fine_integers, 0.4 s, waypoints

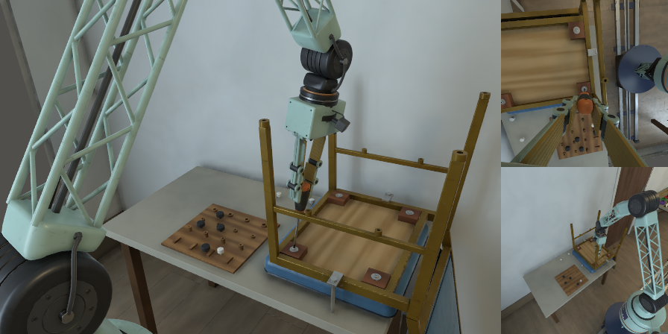R 410 -512 282, 3 16 -99, -46 88 13, 31. Base. Camera -447 -189 803, 87 -20 -44, -25 -97 -6
40981,-51172,28150,-7273,29752,2271,3127,0,0,0

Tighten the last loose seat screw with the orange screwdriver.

41060,-51575,27722,2949,30867,2380,0,21,11,2
